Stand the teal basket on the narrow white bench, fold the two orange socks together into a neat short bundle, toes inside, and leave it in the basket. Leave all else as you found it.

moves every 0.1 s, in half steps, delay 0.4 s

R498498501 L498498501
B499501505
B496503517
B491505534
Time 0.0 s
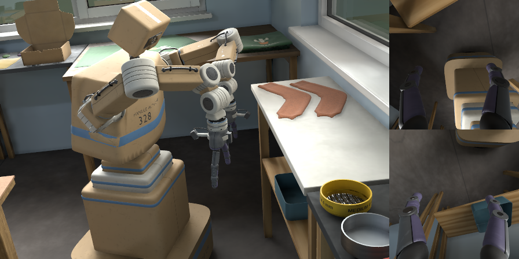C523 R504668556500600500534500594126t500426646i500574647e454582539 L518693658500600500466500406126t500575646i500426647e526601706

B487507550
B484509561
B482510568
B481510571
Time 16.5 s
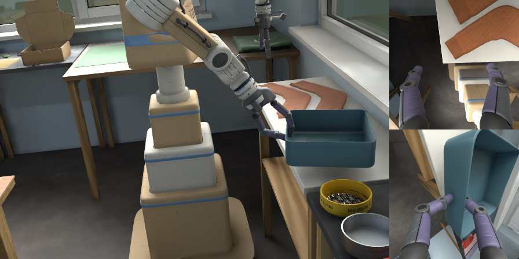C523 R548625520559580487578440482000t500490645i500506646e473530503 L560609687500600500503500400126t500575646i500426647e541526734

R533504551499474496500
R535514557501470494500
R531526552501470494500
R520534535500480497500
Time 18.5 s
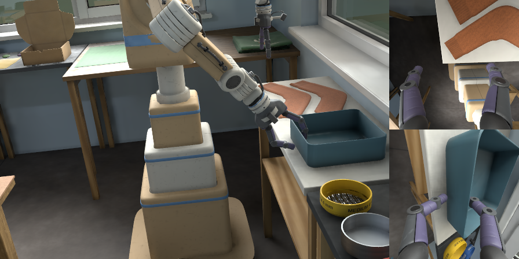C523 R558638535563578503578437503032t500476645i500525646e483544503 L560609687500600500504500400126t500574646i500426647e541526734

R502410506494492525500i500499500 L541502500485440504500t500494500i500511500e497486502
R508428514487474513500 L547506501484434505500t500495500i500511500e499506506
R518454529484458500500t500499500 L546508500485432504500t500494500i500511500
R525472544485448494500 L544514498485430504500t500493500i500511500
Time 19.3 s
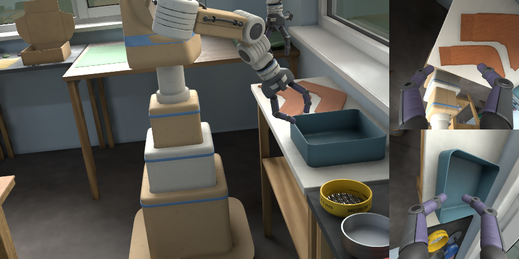C523 R562618541550586509581449530030t500476646i500523647e485539503 L574612686501599485566488425082t500553646i500454647e540526736

R530494550485448491500 L531530501485432507500t500493500i500513500
R529494553485446491500 L528534500486432508500t500489500i500506500
R528496552484448492500 L527536502486434508500t500488500i500506500
R529498553484448492500 L524540501485434507500t500488500
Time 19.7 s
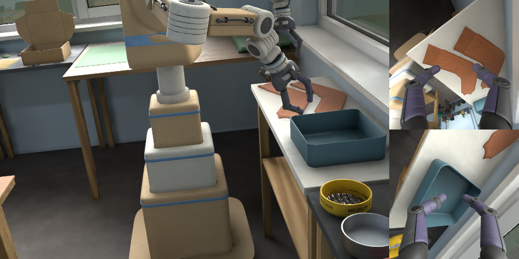C523 R569616553549585519557452567031t500476646i500523647e493543505 L583618685506597475595487472056t500541647i500469647e540534737

R530500550485450491500e553512525 L520538502485438507500t500498499i500506499
R530500550485448491500 L514536502488444507500t500491497i500515495
R530502550483448491500 L508530501489454506500t500497499i500503499
R528504552484448492500 L504520502492468503500t500491498i500508497
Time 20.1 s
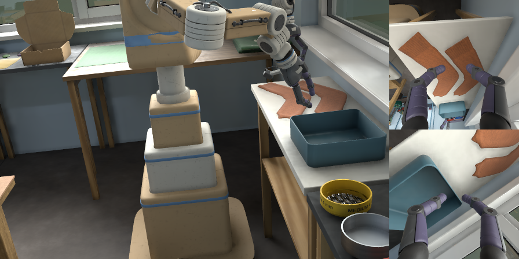C523 R576616564545585528525458587030t500476646i500523647e502548509 L589627685513594469598493521035t500528647i500477647e540543738

R528504552484448492500 L501510502496482501500t500500501i500492502
R528506552485450491500 L498502501498492501500
R528508552484450490500
R530510550483450491500 Lt500501501
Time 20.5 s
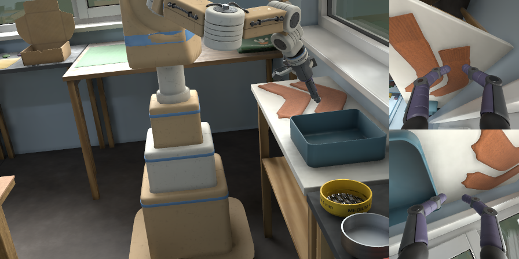C523 R581617573539586534492467594030t500476646i500523647e513550515 L592632685518593468588499547022t500523645i500484645e538550739

R530514550484448492500
R529516549484448492500
R527522547483446491500
R524526543484448490500
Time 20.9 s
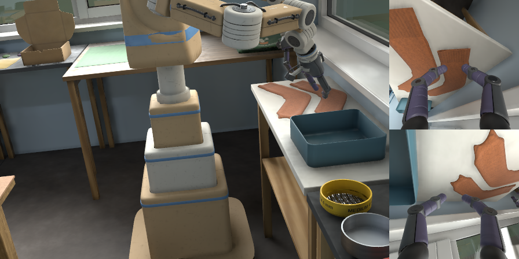C523 R588620584531588537456479587030t500476646i500523647e525551524 L592633685519593468586500551029t500524646i500478646e538551739

R521530539485450491500
R516534530485456491500
R509530518488464492500
R502522509491474495500
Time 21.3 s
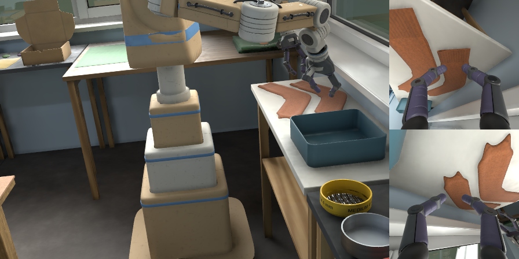C523 R594625594522590537426491566030t500476646i500523647e535551537 L592633685519593468586500551030t500524646i500477646e538551739

R500512503495486497500
R498504501
R496500501500498500500
hold
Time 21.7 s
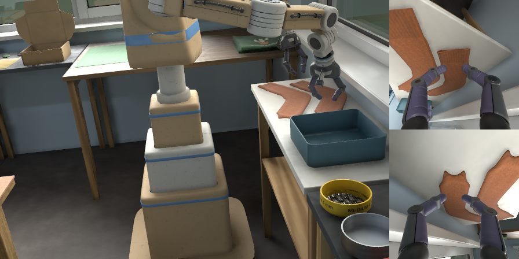C523 R597632598516593534410499544030t500476646i500523647e541551547 L592633685519593468586500551030t500524646i500477646e538551739

hold
hold
hold
R496498498 L496494501
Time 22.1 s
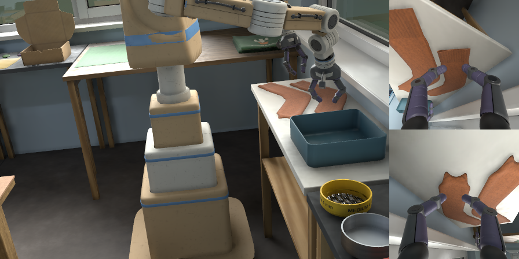C523 R597633598515593534409500542030t500476646i500523647e541552547 L592633685519593468586500551030t500524646i500477646e538551739

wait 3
R495512504500502500500 L500512497
R495528504 L502528496500502500500
R495542504500502500500 L503542495
R497546502 L502546496
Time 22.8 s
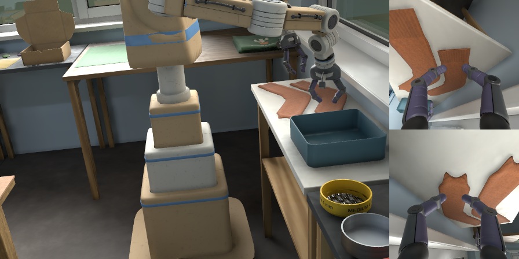C523 R596633598515593534409500542030t500476646i500523647e541552547 L592632685519593468586500550030t500524646i500477646e538551740

R497538502499502498500 L499538498
R497522502 L497522500
R496508501 L498508501499500498500
hold
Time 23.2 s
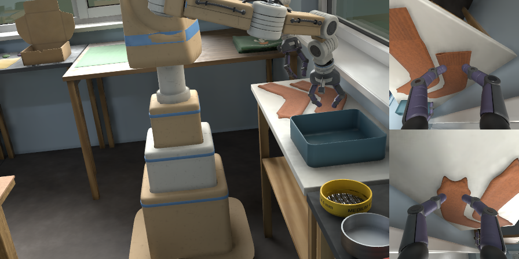C523 R596640598515593534410499543030t500476646i500523647e541556550 L593639684518593468587501550030t500524646i500477646e538555735

hold
Rt500505500i500496500 Lt500495500i500504500
hold
Lt500495500
